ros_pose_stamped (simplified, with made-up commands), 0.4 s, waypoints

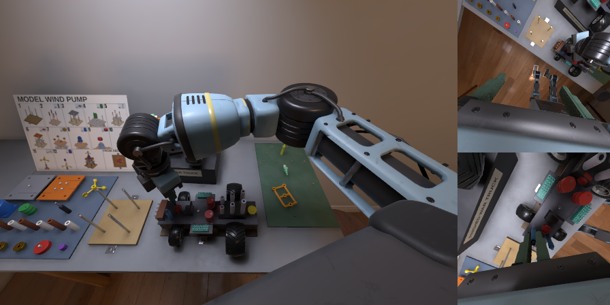R 470 44 132, 0 0 -100, -90 -43 0, 10. L 367 225 464, 0 0 -100, 0 -100 0, 110. Base. Head -20 45. Camera 189 -28 537, 67 -24 -71, -34 -94 0
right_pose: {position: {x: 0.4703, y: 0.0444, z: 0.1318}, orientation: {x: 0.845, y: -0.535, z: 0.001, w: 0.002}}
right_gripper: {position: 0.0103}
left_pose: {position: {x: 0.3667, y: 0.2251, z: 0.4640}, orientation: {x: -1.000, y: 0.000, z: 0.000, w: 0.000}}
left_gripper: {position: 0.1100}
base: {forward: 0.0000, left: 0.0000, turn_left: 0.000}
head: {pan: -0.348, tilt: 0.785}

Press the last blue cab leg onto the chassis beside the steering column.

right_pose: {position: {x: 0.4700, y: 0.0434, z: 0.1223}, orientation: {x: 0.845, y: -0.535, z: 0.001, w: 0.002}}
right_gripper: {position: 0.0000}
left_pose: {position: {x: 0.3668, y: 0.2249, z: 0.4639}, orientation: {x: -1.000, y: 0.000, z: 0.000, w: 0.000}}
base: {forward: 0.0001, left: 0.0000, turn_left: 0.000}
